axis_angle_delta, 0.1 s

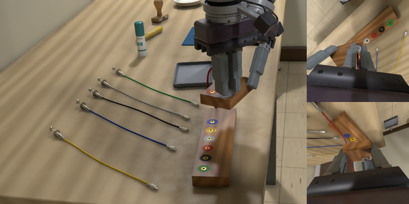R 447 -160 103, 11 61 -79, -99 17 -1, 59. L 440 -89 121, 0 0 -100, 62 78 0, 14. Camera 189 667 489, 42 -79 -44, -90 -42 -10

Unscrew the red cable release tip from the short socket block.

right position: 0.0 0.0 0.0; rotation: 0.99 -0.11 0.10 0.1; gripper: 4.6
left position: 0.1 0.1 0.0; rotation: 0.00 0.00 -1.00 27.5
